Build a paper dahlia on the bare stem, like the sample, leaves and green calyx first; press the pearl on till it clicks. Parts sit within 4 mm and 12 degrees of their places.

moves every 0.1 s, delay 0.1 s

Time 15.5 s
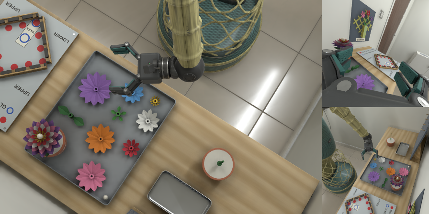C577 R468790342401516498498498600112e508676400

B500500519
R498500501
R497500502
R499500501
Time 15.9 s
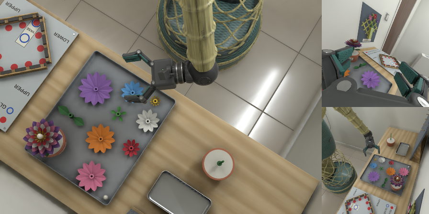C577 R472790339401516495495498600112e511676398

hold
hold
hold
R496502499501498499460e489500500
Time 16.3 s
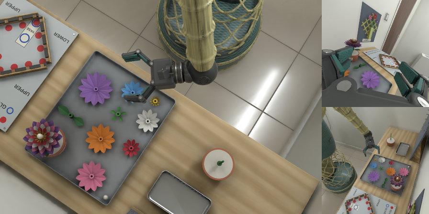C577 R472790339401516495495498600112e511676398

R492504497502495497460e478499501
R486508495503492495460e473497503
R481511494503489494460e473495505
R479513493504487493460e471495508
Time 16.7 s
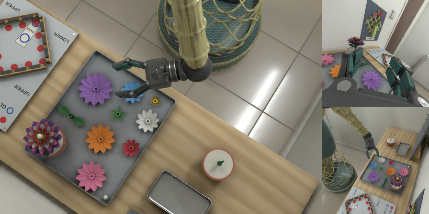C577 R466794338404522485484495599058e501675399

R478514491505485492474e467494510
R476515491505485492500e464494512
R475515491505485492500e462495513
R476515491505484491500e460496514
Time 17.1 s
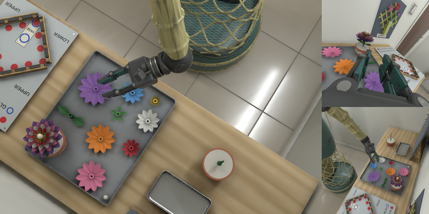C577 R456800334412535467462491592032e486673404

R476514491505484491500e458496516
R476515491505485491500e456499517
R475516490505485491500e454502518
R475515490505484492500e453503519
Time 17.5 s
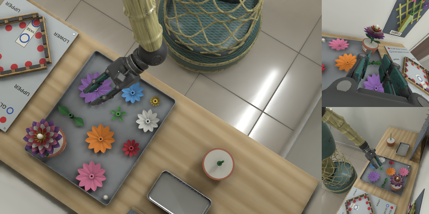C577 R446807329427548452442491581032e468673410

R475515491505484492500e453505520
R476515491505485492500e453507521
R476515490506485491500
R475515489505485491500
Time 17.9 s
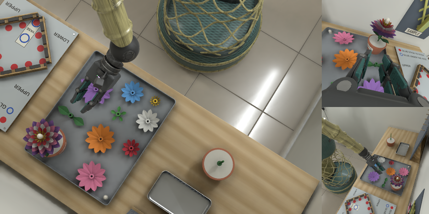C577 R435814325445561442424493565032e449676418

R476515489505485492500e449517524
R478514491505486492500
R481513492504488493500
R486510493502491496500
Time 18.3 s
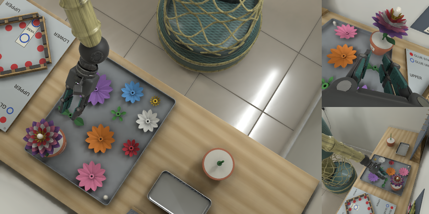C577 R426820322465570438412499548032e432682426

R490507495501495498500
R494504498
hold
hold
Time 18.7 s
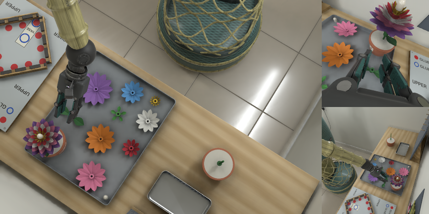C577 R423823320469571437410500544032e429685427

hold
R500499500
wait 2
R501499499
hold
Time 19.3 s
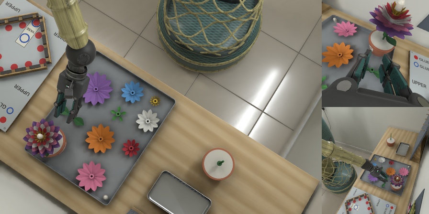C577 R423823320469571437410500544032e429685427

hold
hold
R501493502
R502489503500501500500
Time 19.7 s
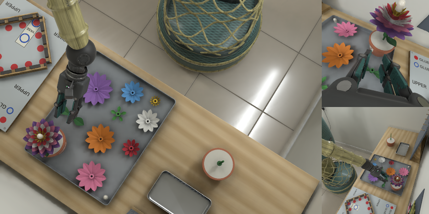C577 R423822320469571437410500544032e429684428

R502495502500502500500
R501506500500503500500
R499514497500503500500
R498514497500503500500
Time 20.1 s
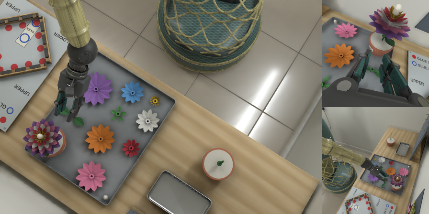C577 R424822321467571438412500547032e430685426

R499508498
hold
hold
hold
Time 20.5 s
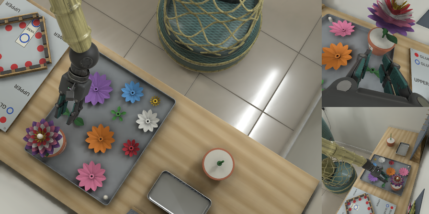C577 R423825320465571439413500549032e430686424

R501494501
R501489501
hold
R500499500
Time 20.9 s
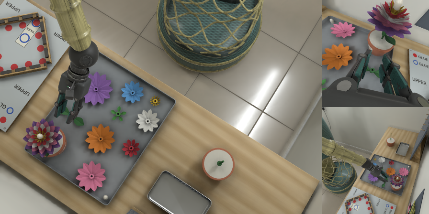C577 R423822320465571439413500549032e431684425

R500506499
R500509499
R501506500
hold
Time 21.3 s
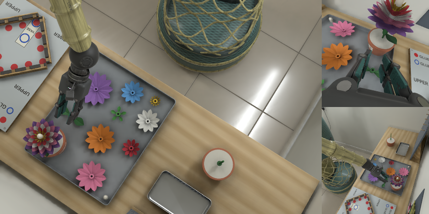C577 R423825320465571439413500549032e430686424

hold
hold
R500495500
R500490500
hold
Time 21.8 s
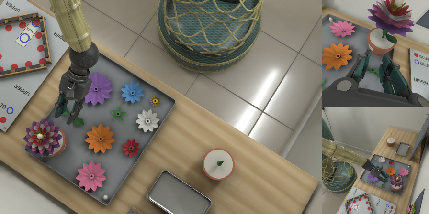C577 R423823320465571439413500549032e431685425

R501498500
R500505499
R500509499
R500507500
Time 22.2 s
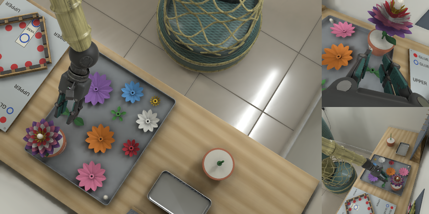C577 R423824320465571439413500549032e430686424

hold
hold
hold
hold
R499504501
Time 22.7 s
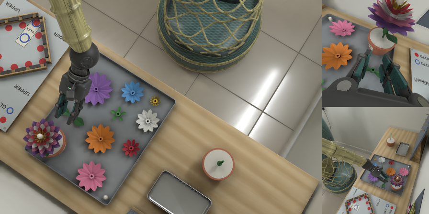C577 R423825320465571439413500549032e430686424

R498508501
R497511500
R498511500
R499513500
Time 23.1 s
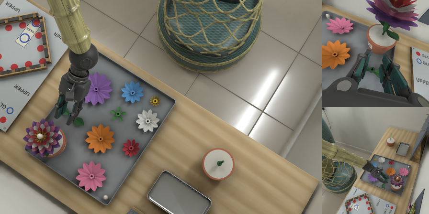C577 R422829320465571439413500549032e427690423

R500513500
R500511500
R501509500500500499500
hold
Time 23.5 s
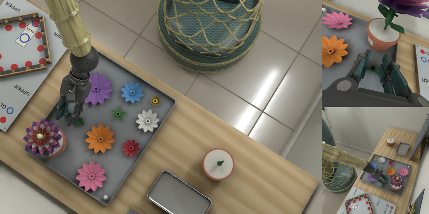C577 R422834320466571439413500549032e425694421

hold
R500499500500500500481
hold
hold
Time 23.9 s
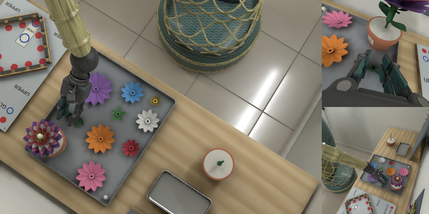C577 R422835320466571439413500549016e425694421

hold
hold
hold
Re496503502
Re489507506
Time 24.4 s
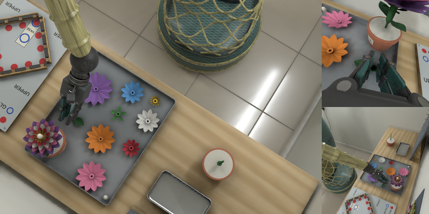C577 R422835320466571439413500549015e424695422

Re485510509
Re483511510
R501497501e484510511
R504490502e488504512
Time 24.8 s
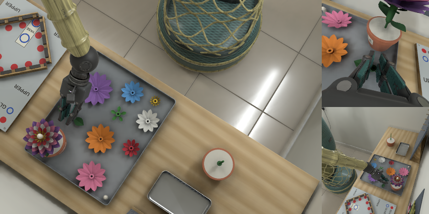C577 R422834320466572439413500549015e418699426

R509484502e498494510
R517480500500498500500
R526478496500496500500
R534477493500495501500
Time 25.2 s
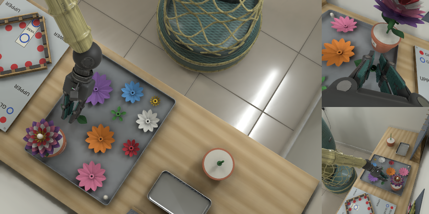C577 R429826320468571438412501547015e420694429

R540478491500495501500
R546479488500495500500
R549480486500494500500e526484488
R550482486500493500500
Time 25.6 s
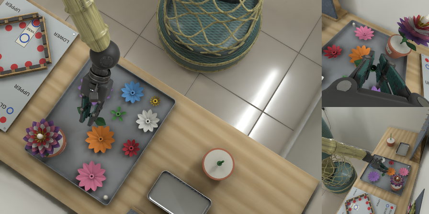C577 R447817315472571435408500539015e431686424

R549483486500493499500
R550483485500494499500
R550483485500494500500e532486487
R550483485500493500500e531488488
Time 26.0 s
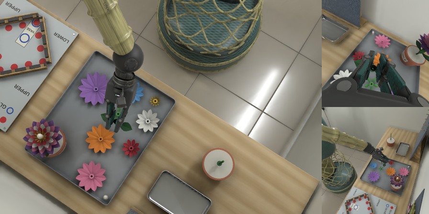C577 R469810308479571433405500531015e444679418

R549483485500493500500e532488490
R549483486500493500500e534488490
R550483486500494500500e534488491
R551482485500494500500e535489492
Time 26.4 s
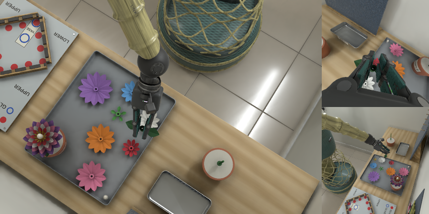C577 R490803302485571431402500521015e459674414

R549483485500493500500
R549483486500493500500
R549483486500494499500
R550482486500494499500e536492495
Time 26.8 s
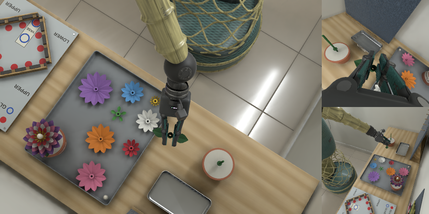C577 R511796295492571431401500512015e476670411

R550482485500493500500e535494495
R549484486500493500500
R548486486500494500500
R544489487499495500500e528501494
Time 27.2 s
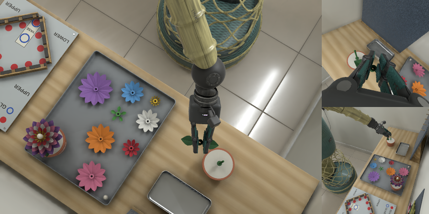C577 R532789289498572430400500503015e493667409

R538495489499495499500e519505492
R529502492500496499500e514507491
R520507494e510508490
R512511497500499500500
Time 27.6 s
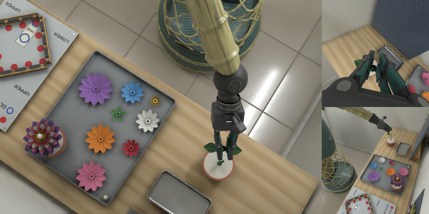C577 R545789285502571430400500498015e500670405

R505511498
R501507499
hold
hold
